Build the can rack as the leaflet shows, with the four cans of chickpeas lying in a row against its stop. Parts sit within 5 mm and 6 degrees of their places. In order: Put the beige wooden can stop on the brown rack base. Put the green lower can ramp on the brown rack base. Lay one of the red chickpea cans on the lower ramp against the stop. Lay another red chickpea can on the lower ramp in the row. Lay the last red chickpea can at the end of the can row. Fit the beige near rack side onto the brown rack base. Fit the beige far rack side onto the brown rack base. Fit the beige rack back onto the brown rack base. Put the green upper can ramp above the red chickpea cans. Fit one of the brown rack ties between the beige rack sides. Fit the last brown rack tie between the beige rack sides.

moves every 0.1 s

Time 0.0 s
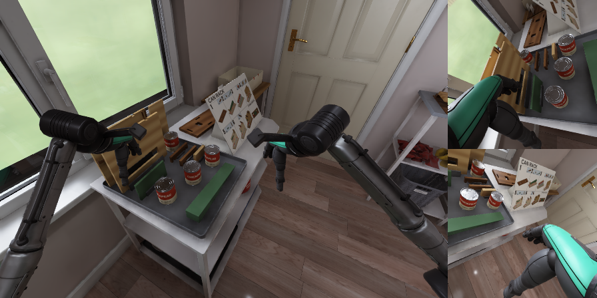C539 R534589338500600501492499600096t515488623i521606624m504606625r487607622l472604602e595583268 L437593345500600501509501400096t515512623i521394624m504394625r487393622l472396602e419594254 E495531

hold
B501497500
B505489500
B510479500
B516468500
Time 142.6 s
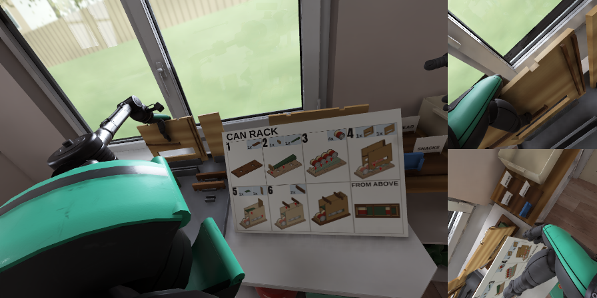C533 R585545331428547552563575519096t515488623i521606624m504606625r487607622l472604602e568521224 L417588430500600500472500404013t516468625i521438625m504441625r487440622l473439609e418540325 E563527

L500501500t499497500i500504500m500505500r500506500l500504500
Lt499500499i500504500m500505500r500506500l500504500
Li500504500m500505500r500505500l500504500
Li500505500l500504500
Li500505500m500500499l500503500
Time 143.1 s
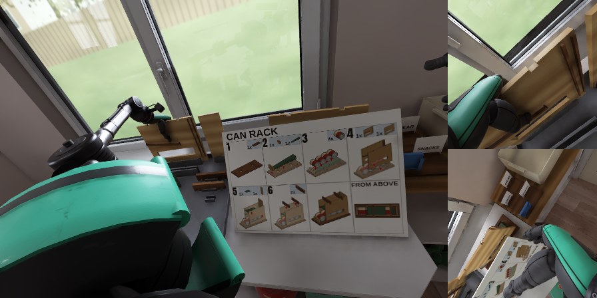C533 R585545331428547552563575519096t515488623i521606624m504606625r487607622l472604602e568522225 L417588431500600500472500404007t515468624i521444625m504448626r487449622l473445609e418541325 E563527

Lt500499500i500505500
Lt500495499i500501499m500502499r500503500l500504500
Lt501489497i499504498m500504499
Lt501483495i499506497m500505499
Lt501483495i499507497m500505498r501503498
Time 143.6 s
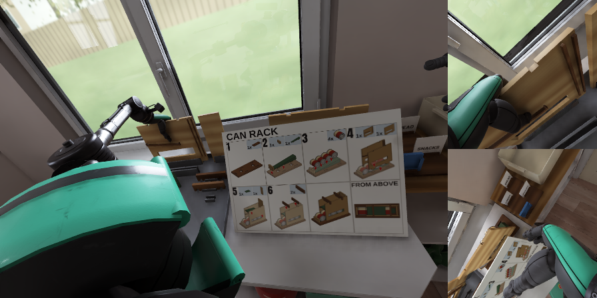C533 R585545331428547552563575519096t515488623i521606624m504606625r487607622l472604602e568522225 L417588431500600500472500404005t515467624i521446625m504448625r487451622l472450609e418541325 E563527

Lm500505498r501504498l500501500
L499496500
L499490500r501503499
L500483500
L502477498
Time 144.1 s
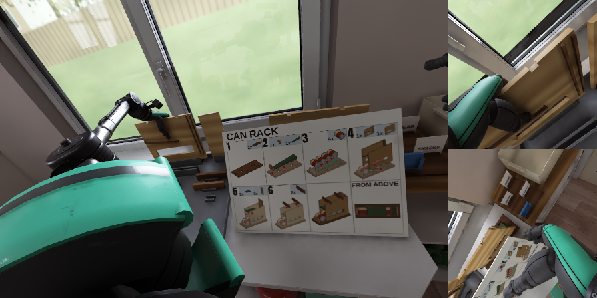C533 R585545331428547552563575519096t515488623i521606624m504606625r487607622l472604602e569521224 L417584430500600499472500404004t515467624i521446625m504449626r487451622l472451609e418540325 E563527

L505471496500502501500
L510468493499505503500
L516466488497508505500
L523463483496510506500
L528460481497512507500
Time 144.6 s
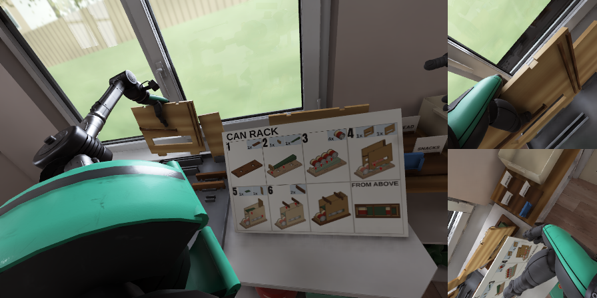C533 R585545331428547552563575519096t515488623i521606624m504606625r487607622l472604602e569521224 L425566425493600497461494408004t516466624i521445625m504449625r488452622l472451609e417535324 E563527

L531458480498513507500t499485495i500509497m501506497
L532457480498512507500
L533457482499510507500e506494505
L536458484501509506500e508497507
L538459485503508505500
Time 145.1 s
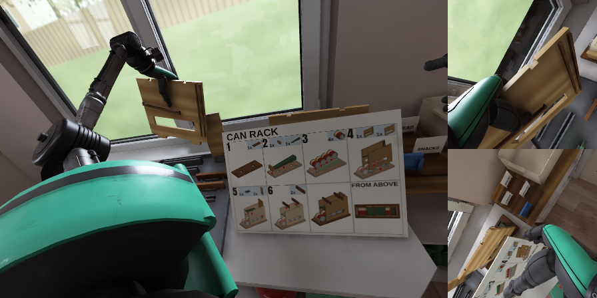C533 R585545331428547552563575519096t515488623i521606624m504606625r487607622l472604602e569522224 L442545416480598500445488417004t516466624i521446625m504449625r488452622l472451609e418532324 E563527

L540462487504507505500
L543465489505506503500
L546470491507505501500
L549475493507504500500
L551481495507504499500
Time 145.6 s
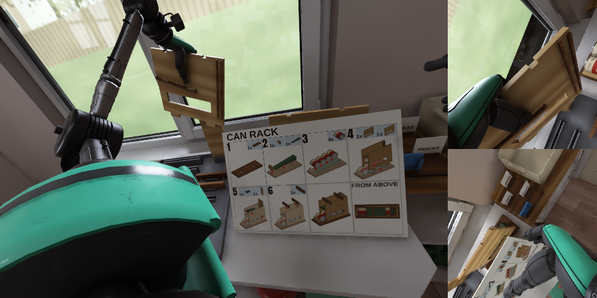C533 R585545331428547552563575519096t515488623i521606624m504606625r487607622l472604602e569522225 L462530412476596511439494421004t516466624i521446625m504449625r488452622l472451609e424530330 E563527

L553488496507503497500
L553494497507502496500
L553500498506502495500
L552505499504501494500
L552509500503501493500t498484495i499508497r500501500
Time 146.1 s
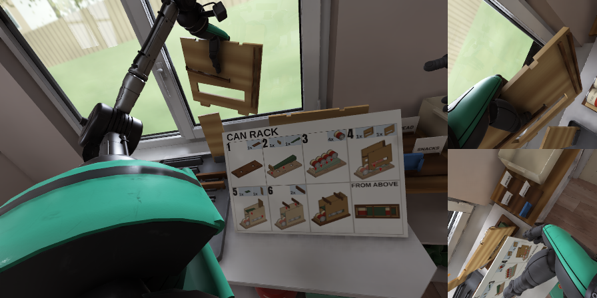C533 R585545331428547552563575519096t515488623i521606624m504606625r487607622l472604602e568522225 L493529411485596523436508424004t516467624i521446625m504449625r488452622l472451609e433532335 E563527

L551512500502500493500
L551516500501499493500
L550519500500499493500
L548522500499498493500
L547524499498497493500
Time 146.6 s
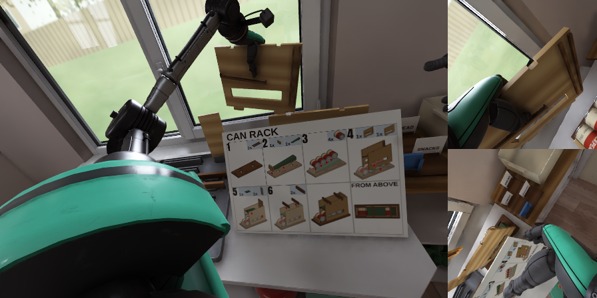C533 R585545331428547552563575519096t515488623i521606624m504606625r487607622l472604602e568522224 L520540412497597522439516422004t515467625i521446625m504449625r487452622l472451609e443535340 E563527

L546527498497497493500
L545529498496496494500
L543530498495495495500
L541533496495494496500e527509505
L538536495494493497500e526508503
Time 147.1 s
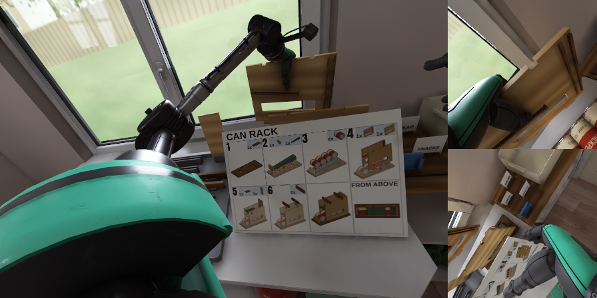C533 R584545331428547552563575519096t515488623i521606624m504606625r487607622l472604602e568521224 L544557410504599513448513416004t515467625i521446625m504449625r487452622l472451609e457540343 E563527

L535537493493492499500
L532539491492492500500
L525537491493492502500
L517533492494493502500
L510525493496495502500
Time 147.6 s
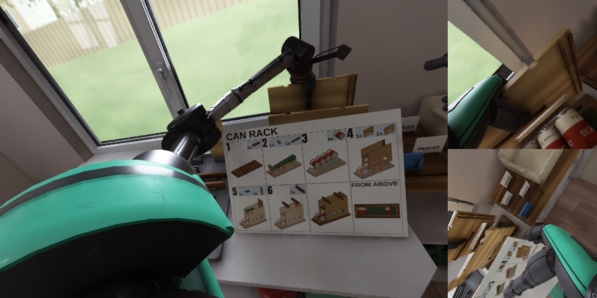C533 R585545331428547552563575519096t515488623i521606624m504606625r487607622l472604602e568521224 L557577406501600500460501408004t515467625i521446625m504449625r487452622l472451609e472545344 E563527

L504516495
L501507496
L499502498t497484494i500507497m500507496
hold
hold
hold
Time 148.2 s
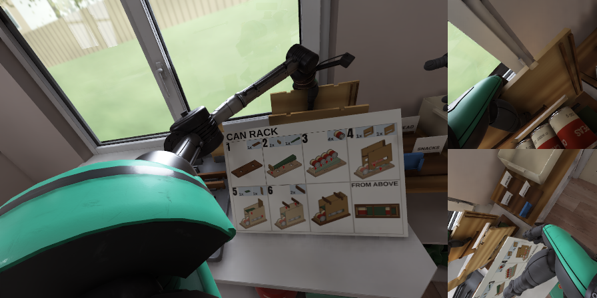C533 R585545331428547552563575519096t515488623i521606624m504606625r487607622l472604602e568522224 L558580405501600500460500408004t515467624i522446625m503449625r487452622l472451609e473547343 E563527

hold
hold
L499497499
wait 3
L499502498499501499500
L499505496499503499500
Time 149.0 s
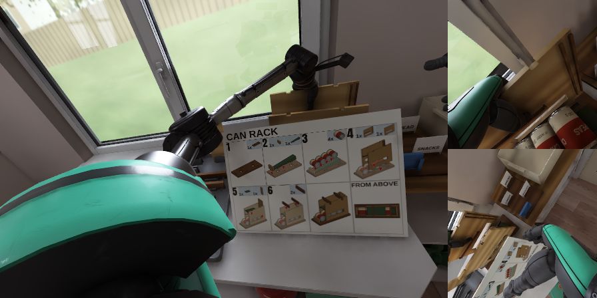C533 R585545331428547552563575519096t515488623i521606624m504606625r487607622l472604602e568522224 L558581404501600499460500409004t515467624i522446625m503449625r487452622l472451609e472547343 E563527

L498506496499504499500
L499504496499504499500
L499501497499502499500
hold
hold
L500499500
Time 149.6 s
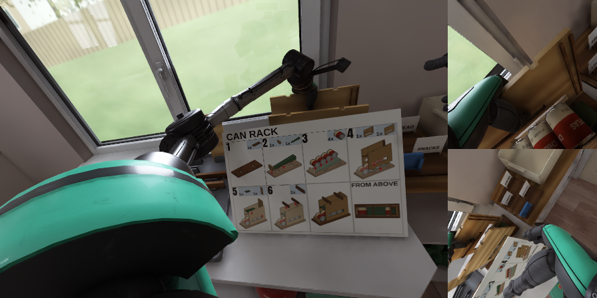C533 R585545331428547552563575519096t515488623i521606624m504606625r487607622l472604602e568522224 L557583403502600498456499410004t515467624i522446625m503449625r487452622l472451609e470548343 E563527

hold
L500500500
L500500501
L500502501
L500503500
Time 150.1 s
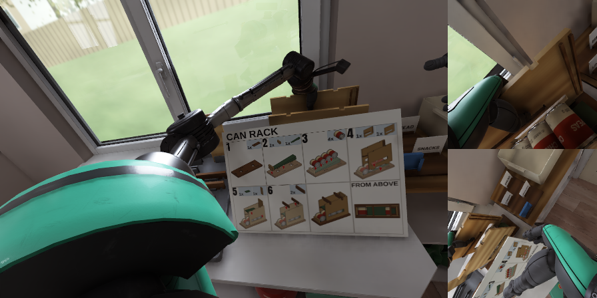C533 R585545331428547552563575519096t515488623i521606624m504606625r487607622l472604602e568522224 L558584403502600498456499410004t515467624i522446625m503449625r487452622l472451609e470548343 E563527

L499504499
L499504499
L499503499
L500503499
L500503499
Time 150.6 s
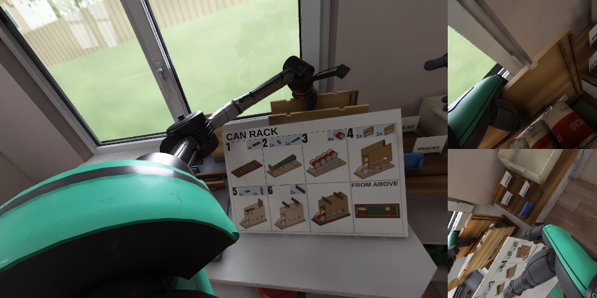C533 R585545331428547552563575519096t515488623i521606624m504606625r487607622l472604602e568522224 L557587403502600498456499410004t515467624i522446625m503449625r487452622l472451609e470549343 E563527

L500503499
L500503499
L499502500t498484495i499506498m502507496
L499501499
hold
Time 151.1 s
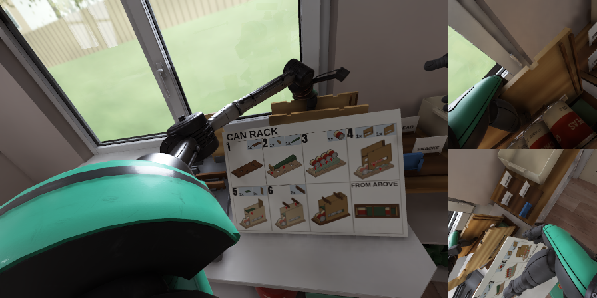C533 R585545331428547552563575519096t515488623i521606624m504606625r487607622l472604602e568522225 L558588403503600498456500410004t515467624i521446625m505449625r487452622l472451609e470550343 E563527

hold
Lm499506497
L500499500
hold
Lt499484494m501507496
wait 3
Lt499492498i500503499m500503498r500501500
Lt500500501i500499500m499500500r500500501
Lt500501500m500499500r500499500l500499500
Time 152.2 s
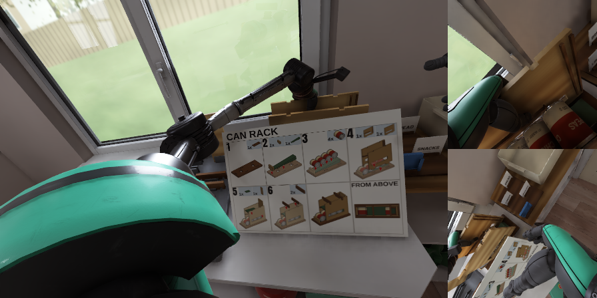C533 R585545331428547552563575519096t515488623i521606624m504606625r487607622l472604602e568522225 L558588403502600498456499410006t515468625i521446625m504449625r487452623l472451609e470549343 E563527

Lt500501500i500498500m500498500r500498500l500498500
Lt500502499i500498500m500498500r500497499l500497500
Lt500502499i500497500m500497500r500497500l500496500
Lt500507500i500491500m500488500r500488499l499487500
Lt500507500i500489500m500487500r500484500l500483500
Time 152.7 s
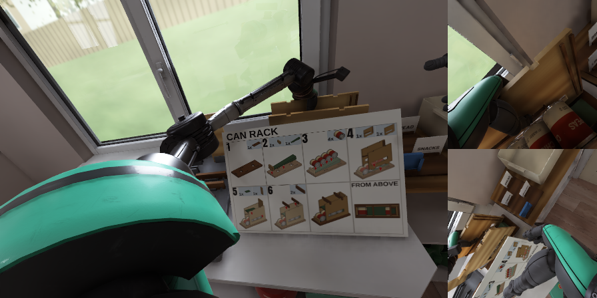C533 R585545331428547552563575519096t515488623i521606624m504606625r487607622l472604602e568522225 L558588403502600498456499410020t515474624i521438625m504440625r487443622l472441609e470549343 E563527

Lt500503500m500489500l500487500
L500500500m500495500r500492500l500492500
Ll500497500
Lt500499500
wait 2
L500493500
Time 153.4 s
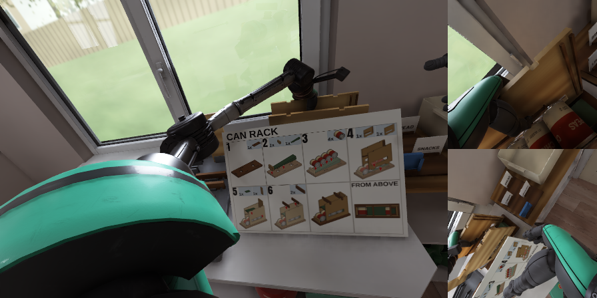C533 R585545331428547552563575519096t515488623i521606624m504606625r487607622l472604602e568522225 L558588403502600498456499410028t515474624i521432625m504432625r487431622l472430609e470550343 E563527

L500485500
L500475500
L500469499
L500461500
L500456500
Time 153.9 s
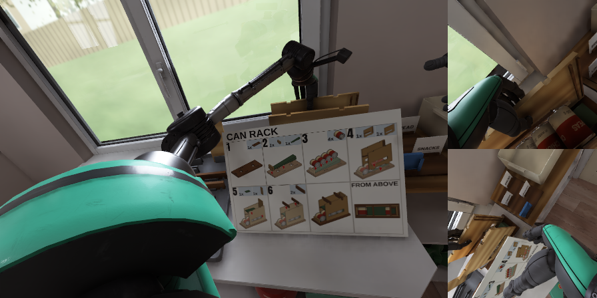C533 R585545331428547552563575519096t515488623i521606624m504606625r487607622l472604602e568522225 L558575403503600498456499410027t515474624i521432625m504432625r487431622l472430609e471546344 E563527

L500457499
L500461499
L500468500
L500477500
L500488500
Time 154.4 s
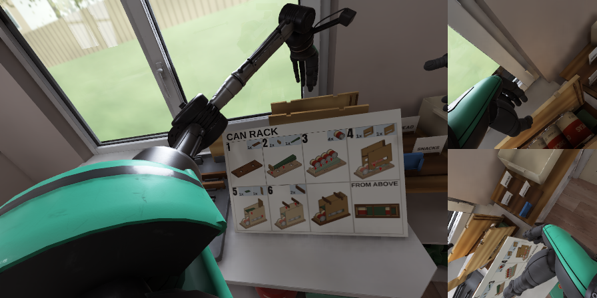C533 R585545331428547552563575519096t515488623i521606624m504606625r487607622l472604602e568522225 L558557403502600498456499410027t515474624i521432625m504432625r487431622l472430609e477541344 E563527

hold
L500499500
hold
hold
hold
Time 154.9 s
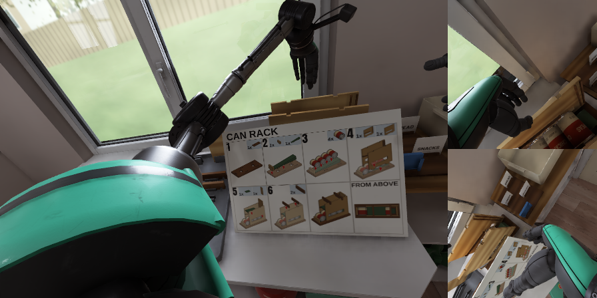C533 R585545331428547552563575519096t515488623i521606624m504606625r487607622l472604602e568522225 L558556403502600498456499410027t515474624i521432625m504432625r487431622l472430609e477541344 E563527

B503498500
B509493499
L501500499 B516488499
B522485499
B527482498
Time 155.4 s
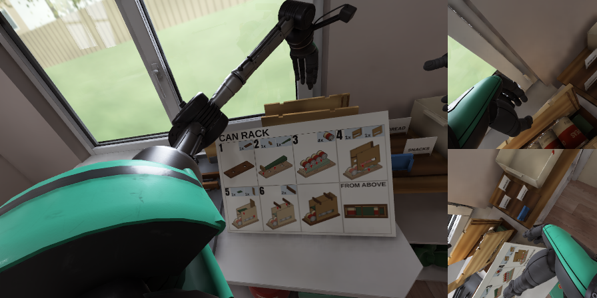C533 R585545331429547552563575519096t515488623i521606624m504606625r487607622l472604602e569522225 L558556403503600498456500410027t515474624i521432625m504432625r487431622l472430609e477541344 E563527

B530479498
B532477498
B533476498
B532477498
B530479498
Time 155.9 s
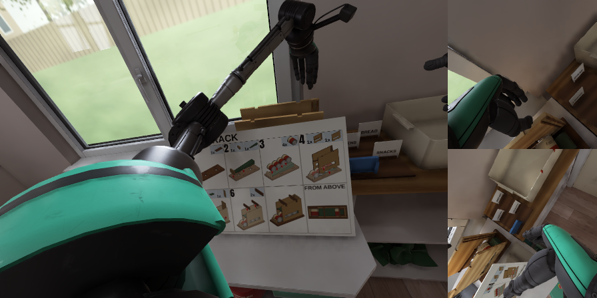C533 R585545331428547552563575519096t515488623i521606624m504606625r487607622l472604602e568522225 L557556403502600498456499410027t515474624i521432625m504432625r487431622l472430609e477541344 E563527

B526482498
B521485499
B515489499
B509494500
hold
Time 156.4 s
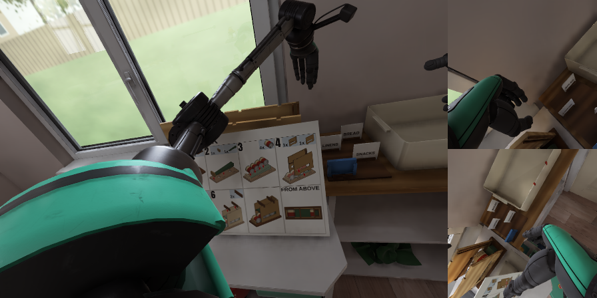C533 R585545331428547552563575519096t515488623i521606624m504606625r487607622l472604602e568521225 L557556403502600498456499410027t515474624i521432625m504432625r487431622l472430609e476541344 E563527

hold
hold
hold
hold
hold
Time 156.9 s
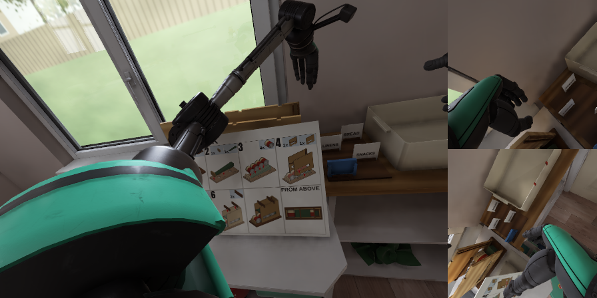C533 R585545331428547552563575519096t515488623i521606624m504606625r487607622l472604602e568522225 L558556403502600498456499410027t515474624i521432625m504432625r487431622l472430609e477541344 E563527

hold
hold
L490500503500503496500t500506500i500494500m500494500r500494500l500494500
L480501506500506493500t500510500i500490500m500490500r500490500l500490500
L467500510500508491500t500509500m500491500l500491500
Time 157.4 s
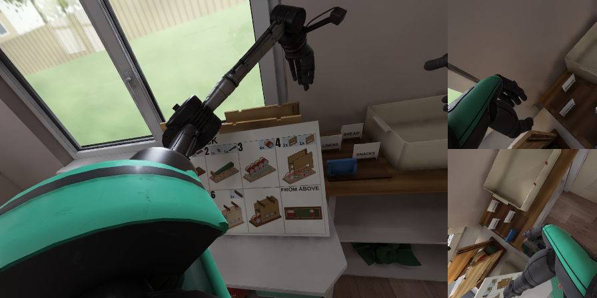C533 R585545331428547552563575519096t515488623i521606624m504606625r487607622l472604602e568522225 L554556404507600498452502412038t515480624i521426625m504426625r487426622l472424609e470542344 E563527

L458499512501510490500
L451497513501509491500
L448497513501507492500
L446497513501505494500
L445497513501504496500
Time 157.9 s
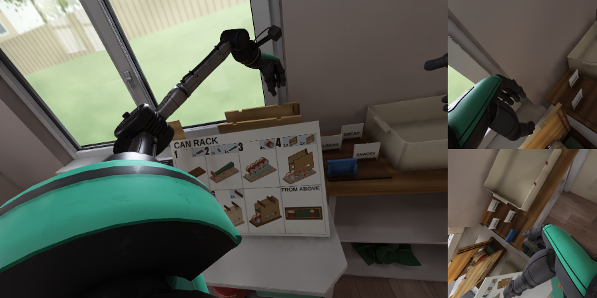C533 R585545331428547552563575519096t515488623i521606624m504606625r487607622l472604602e568522225 L530556411521598499441511420048t515484624i521422625m504422625r487421622l472419609e443537340 E563527

L445498513501502497500
L445499512
L445499511500499499500e473485483
L445499510500498499500
L445499510500497500500
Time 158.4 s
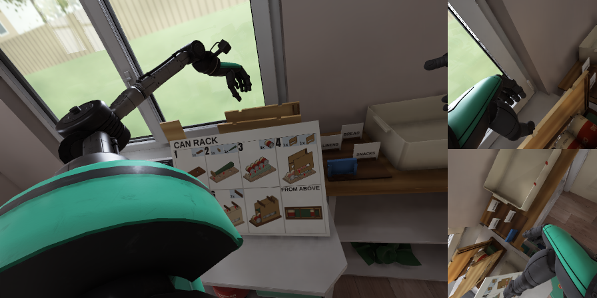C533 R584545331428547552563575519096t515488623i521606624m504606625r487607622l472604602e568522225 L501555417524597500441515421048t515484624i521422625m504422625r487421622l472419609e427527331 E563527

L445499509500496501500
L446499509500495501500
L446500508499494501500
L445500508499493502500
L445500508500493503500
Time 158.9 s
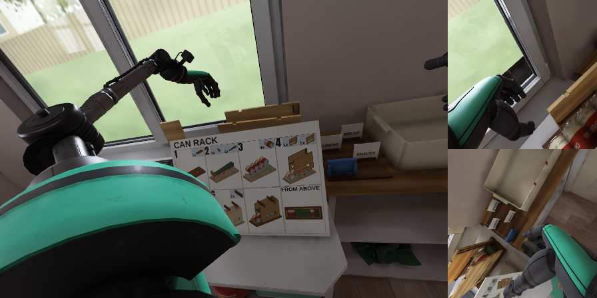C533 R585545331428547552563575519096t515488623i521606624m504606625r487607622l472604602e568521224 L475555422523597501448514416048t515484624i521422625m504422625r487421622l472419609e419524324 E563527

L445499507500492504500
L446499506499491504500
L446499506499490505500
L447501506499489506500
L451503506498489508500
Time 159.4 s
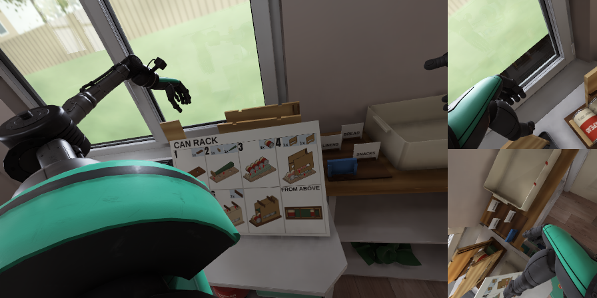C533 R585545331428547552563575519096t515488623i521606624m504606625r487607622l472604602e569521224 L443555426514599504463509407048t515484624i521422625m504422625r487421622l472419609e415522320 E563527

L456505506497489509500
L466508505497491509500
L477512503498493508500
L488513502499496505500
L494510501499498502500
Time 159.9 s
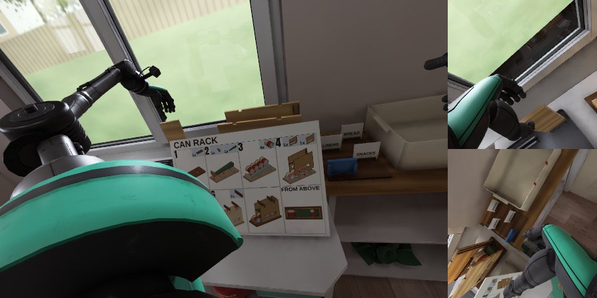C533 R585545331428547552563575519096t515488623i521606624m504606625r487607622l472604602e568521224 L427560428501600501476501403048t515484624i521422625m504422625r487421622l472419609e417521321 E563527

L498506500
L500502500500500501500
hold
hold
hold
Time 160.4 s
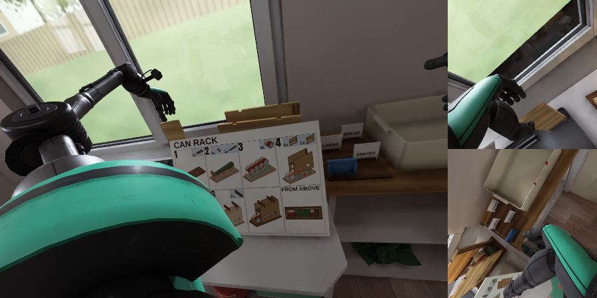C533 R585545331428547552563575519096t515488623i521606624m504606625r487607622l472604602e568521224 L426562428500600500477500403048t515484624i521422625m504422625r487421622l472419609e417521322 E563527

L500506499t500496500i500503500m500503500r500503500l500503500
L501514499t500494500i500505500m500505500r500506500l500505500
L501521499i500505500m500505500l500505500
L501526499t500496500i500505500m500505500r500506500l500505500
L500529499t500496500i500505500m500505500r500506500l500505500
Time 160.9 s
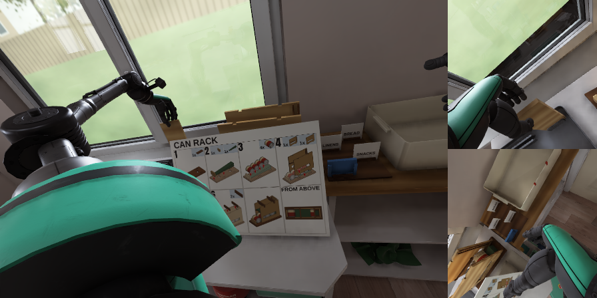C533 R585545331428547552563575519096t515488623i521606624m504606625r487607622l472604602e568521224 L427570428500600500477500403036t515479624i521428625m504427625r487428622l472425609e416523321 E563527

L500529500i500505500m500505500r500506500l500505500
L500529500t500496500i500505500m500505500r500506500l500505500
L500527500t500496500i500505500m500505500r500506500l500505500
L500523500t500496500i500505500m500505500r500506500l500505500
L500518500t500496500i500505500m500505500r500506500l500505500
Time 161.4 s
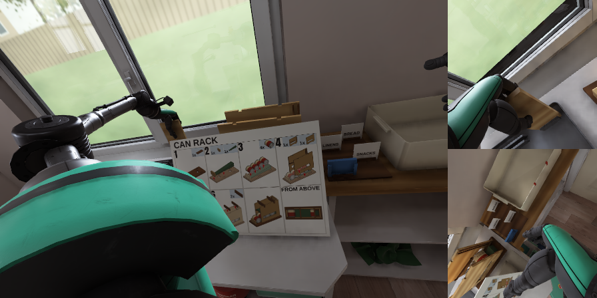C533 R584545331428547552563575519096t515488623i521606624m504606625r487607622l472604602e568521224 L427585428500600500477500403022t515473624i521436625m504436625r487438622l472433609e415527322 E563527

L500513499t500496500i500505500m500505500r500506499l500505500
L500508499t500496500i500506500m500505500r500506499l500505500
L500504499t500496500i500506500m500505500r500506500l500505500
L500501500t500495500i500506500m500505500r500505500l500505500
Lt499500500i500506500m500505500r500504500l500505500
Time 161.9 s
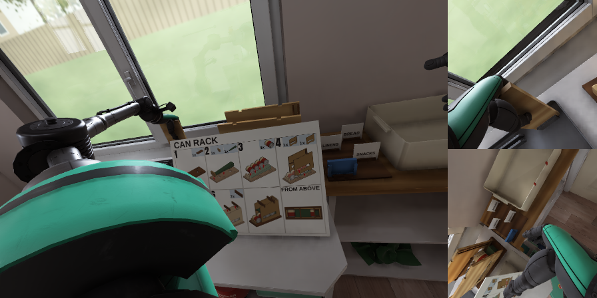C533 R585544331428547552563575519096t515488623i521606624m504606625r487607622l472604602e568521225 L427589428500600500477500403009t515468625i521445626m504444625r487447622l472442609e415528322 E563527

Li500505500m500505500l500505500
Lt500496499i500503499m500500499r500503500l500506500
Lt501489498i499504498m500500499
Lt502484496i499505497m500501499
Lt502484495i499505497r501502499
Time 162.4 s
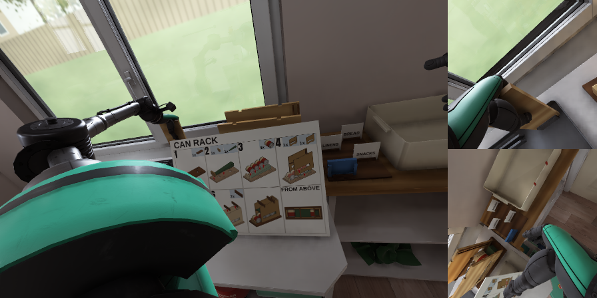C533 R585545331428547552563575519096t515488623i521606624m504606625r487607622l472604602e568521225 L427589428500600500477500403005t515468625i521448626m504447624r487450622l472449609e416528322 E563527

L500499500i500505497
L500493500i500505497
L500486500i500505497
L500479499
L502474499500501500500
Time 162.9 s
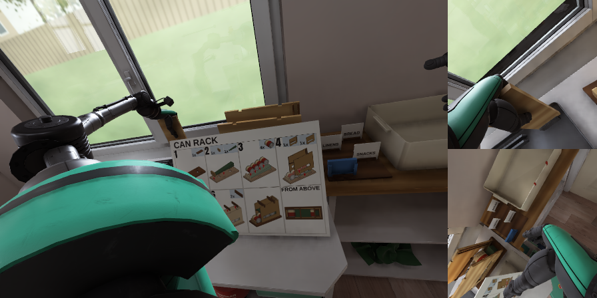C533 R584545331428547552563575519096t515488623i521606624m504606625r487607622l472604602e568521224 L427583428500600500477500403005t515467625i521448626m504448624r488450622l472449609e415526321 E563527

L507471498498504501500
L513468498497507503500
L521466496496511505500
L528464494495514507500
L535463492494516508500
